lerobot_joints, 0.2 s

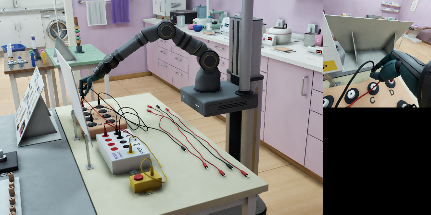R joints 16 46 -1 78 66 16 -23, 689 -111 920, 39 49 -78, 78 -63 0, 2, tips 13 29 104, 13 48 106, 6 38 53. Torso joints 520. Base. Camera 937 1651 1456, -33 -88 -34, -93 36 -4
{"j1.pos": 16.4, "j2.pos": 45.6, "j3.pos": -1.0, "j4.pos": 77.6, "j5.pos": 65.6, "j6.pos": 15.9, "j7.pos": -22.6, "grip.pos": 2, "thumb_x.pos": 12.8, "thumb_y.pos": 28.6, "thumb_z.pos": 104.4, "index_x.pos": 13.3, "index_y.pos": 47.7, "index_z.pos": 105.9, "middle_x.pos": 5.7, "middle_y.pos": 38.0, "middle_z.pos": 52.6, "t1.pos": 520.3, "forward.pos": 0.0, "left.pos": 0.0, "turn_left.pos": 0.0}

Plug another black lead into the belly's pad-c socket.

{"j1.pos": 21.8, "j2.pos": 49.7, "j3.pos": 6.8, "j4.pos": 77.6, "j5.pos": 70.2, "j6.pos": 11.1, "j7.pos": -32.2, "grip.pos": 1, "thumb_x.pos": 14.3, "thumb_y.pos": 37.6, "thumb_z.pos": 101.4, "index_x.pos": 14.8, "index_y.pos": 38.7, "index_z.pos": 102.9, "middle_x.pos": 5.7, "middle_y.pos": 38.2, "middle_z.pos": 53.2, "t1.pos": 520.3, "forward.pos": 0.0, "left.pos": -0.1, "turn_left.pos": 0.0}
